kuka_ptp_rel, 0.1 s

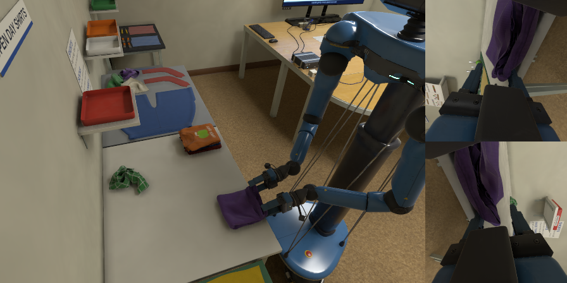R joints -42 -20 97 -82 -39 5, 448 -70 46, 96 3 -27, 27 -3 96, 60. L joints -42 -20 96 -83 -38 6, 449 64 45, 96 -4 -27, -27 -3 -96, 60. Torso joints 687. Base. Camera 896 548 1023, -26 -69 -68, -94 33 3

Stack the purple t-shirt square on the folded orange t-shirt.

R: PTP_REL {A1 0.92, A2 0.05, A3 2.06, A4 7.78, A5 -0.52, A6 -7.42}
L: PTP_REL {A1 0.96, A2 0.07, A3 2.22, A4 8.30, A5 -0.56, A6 -8.13}
